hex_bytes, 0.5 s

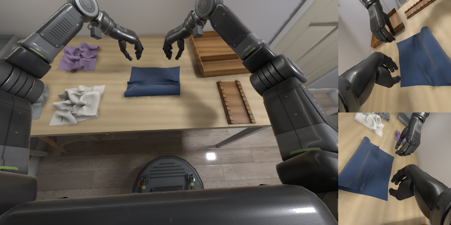R 24 384 480, 0 100 0, -98 0 21, 18, tips 15 30 124, 21 63 125, 4 63 125, -13 63 122, -28 66 109. L -160 384 475, 1 100 0, -95 0 -31, 19, tips 15 -30 125, 21 -64 125, 4 -63 125, -13 -63 122, -28 -66 109. Base. Head -3 54. Camera 474, 1 90 44, 100 -1 0

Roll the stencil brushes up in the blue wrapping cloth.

8307F37D87FD7F9800D0280080080080080080080080080080080080080080080082E80F7D88017F9800CE08008008008008008008008008008008008008008008009598057FF800800
